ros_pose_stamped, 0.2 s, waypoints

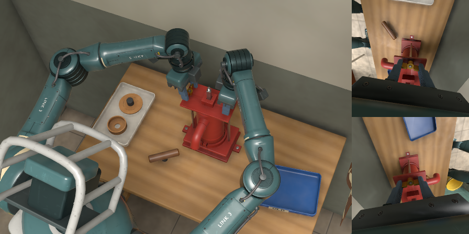R 560 -68 264, -4 10 -99, -97 -23 2, 41. L 538 54 264, 0 -10 -99, 100 6 0, 41. Base. Camera -92 -484 1532, 36 35 -86, 58 -81 -9
right_pose: {position: {x: 0.5601, y: -0.0678, z: 0.2643}, orientation: {x: -0.783, y: 0.620, z: 0.048, w: 0.025}}
right_gripper: {position: 0.0409}
left_pose: {position: {x: 0.5384, y: 0.0545, z: 0.2639}, orientation: {x: 0.684, y: 0.727, z: -0.035, w: 0.036}}
left_gripper: {position: 0.0409}
base: {forward: 0.0000, left: 0.0000, turn_left: 0.000}

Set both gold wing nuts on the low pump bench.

right_pose: {position: {x: 0.5620, y: -0.0675, z: 0.2802}, orientation: {x: -0.783, y: 0.620, z: 0.046, w: 0.028}}
right_gripper: {position: 0.0312}
left_pose: {position: {x: 0.5390, y: 0.0545, z: 0.2797}, orientation: {x: 0.684, y: 0.728, z: -0.036, w: 0.037}}
left_gripper: {position: 0.0312}
base: {forward: -0.0001, left: 0.0000, turn_left: 0.000}
